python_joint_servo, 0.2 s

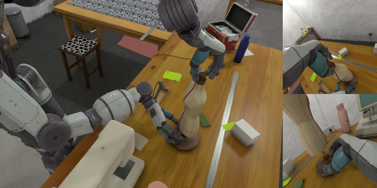R joints 36 2 -55 76 -51 -96 155, 717 4 815, 85 -9 -52, 0 -98 17, 65, tips 23 15 153, 30 100 154, 6 100 155. L joints 132 13 -127 96 81 -73 117, 747 -5 1164, 3 -1 -100, -80 -59 -1, 35, tips 21 -30 153, 34 -85 155, 9 -85 155. Torso joints 548. Base. Camera 657 -583 1602, -14 70 -70, 97 23 3
right.servo_j([0.627, 0.042, -0.962, 1.332, -0.886, -1.673, 2.699])
right.gripper.move(0.065)
right.move_thumb(0.023, 0.015, 0.153)
right.move_index(0.030, 0.100, 0.154)
right.move_middle(0.006, 0.100, 0.155)
left.servo_j([2.298, 0.229, -2.220, 1.670, 1.417, -1.273, 2.050])
left.gripper.move(0.035)
left.move_thumb(0.021, -0.030, 0.153)
left.move_index(0.034, -0.085, 0.155)
left.move_middle(0.009, -0.085, 0.155)
torso.move(0.548)
base.move(0.000, 0.000, 0.000)

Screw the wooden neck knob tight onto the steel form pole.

right.servo_j([0.627, 0.045, -0.962, 1.323, -0.876, -1.663, 2.696])
right.gripper.move(0.068)
right.move_thumb(0.012, 0.011, 0.152)
right.move_middle(0.005, 0.098, 0.155)
left.servo_j([2.204, 0.153, -2.132, 1.490, 1.561, -1.589, 2.322])
left.move_thumb(0.022, -0.030, 0.153)
torso.move(0.547)
